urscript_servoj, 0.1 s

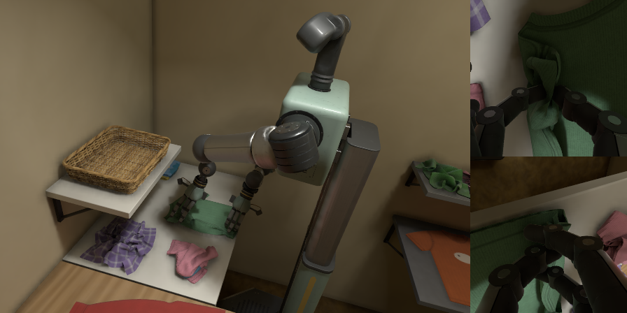R joints -18 34 -39 110 -30 -35 -17, 256 -42 831, 18 54 -82, -14 84 53, 0, tips 0 5 142, 23 -13 139, 0 16 152, -23 -14 139. L joints 62 -18 -120 50 -74 -26 -110, 469 -29 844, 24 33 -91, -8 -93 -36, 3, tips 0 12 144, 23 -81 144, 0 -8 145, -23 -81 144. Torso joints 934. Base. Camera 49 944 1833, 20 -82 -53, -94 -31 13
servoj([-0.3071, 0.6020, -0.6768, 1.9131, -0.5162, -0.6037, -0.2925]) # right
rq_move(255) # right
set_thumb([0.000, 0.005, 0.142]) # right
set_index([0.023, -0.013, 0.139]) # right
set_middle([0.000, 0.016, 0.152]) # right
set_ring([-0.023, -0.014, 0.139]) # right
servoj([1.0846, -0.3205, -2.0978, 0.8661, -1.2875, -0.4615, -1.9126]) # left
rq_move(249) # left
set_thumb([0.000, 0.012, 0.144]) # left
set_index([0.023, -0.081, 0.144]) # left
set_middle([0.000, -0.008, 0.145]) # left
set_ring([-0.023, -0.081, 0.144]) # left
set_torso([0.934])
set_base([0.000, 0.000, 0.0000])

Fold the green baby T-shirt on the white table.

rq_move(254) # right
set_thumb([0.000, 0.022, 0.128]) # right
set_index([0.023, -0.014, 0.139]) # right
set_middle([0.000, -0.016, 0.137]) # right
set_ring([-0.023, -0.013, 0.139]) # right
rq_move(162) # left
set_thumb([0.000, 0.035, 0.146]) # left
set_index([0.023, -0.099, 0.132]) # left
set_middle([0.000, -0.033, 0.147]) # left
set_ring([-0.023, -0.097, 0.134]) # left
